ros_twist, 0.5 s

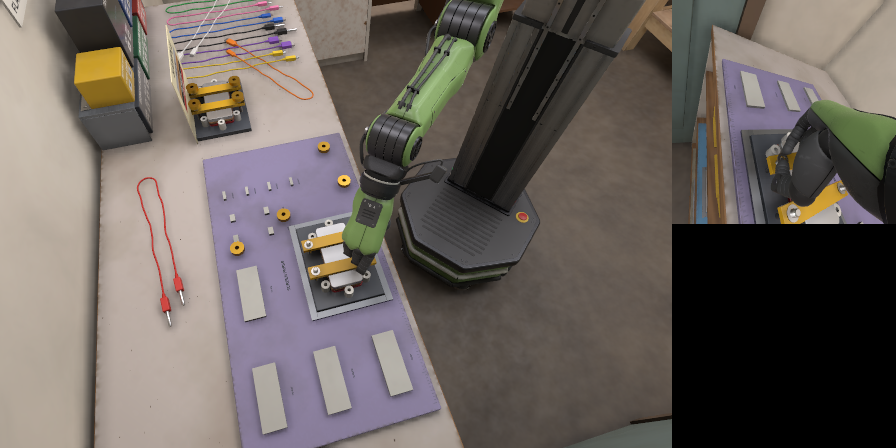R 709 -62 63, 1 0 -100, 98 21 1, 4, tips 18 33 107, 18 58 108, 7 44 68, -10 41 60. Base. Camera 1007 78 728, -42 -29 -86, -59 81 1

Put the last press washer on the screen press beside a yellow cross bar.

twist: {linear: {x: 0.000, y: 0.000, z: -0.014}, angular: {x: 0.00, y: 0.00, z: 0.00}}
gripper: {position: 0.000}
thumb: {thumb_x: 0.000, thumb_y: 0.000, thumb_z: 0.000}
index: {index_x: 0.000, index_y: 0.000, index_z: 0.000}
middle: {middle_x: 0.000, middle_y: 0.000, middle_z: 0.000}
ring: {ring_x: 0.000, ring_y: 0.000, ring_z: 0.000}
cmd_vel: {linear: {x: 0.000, y: 0.000}, angular: {z: 0.000}}
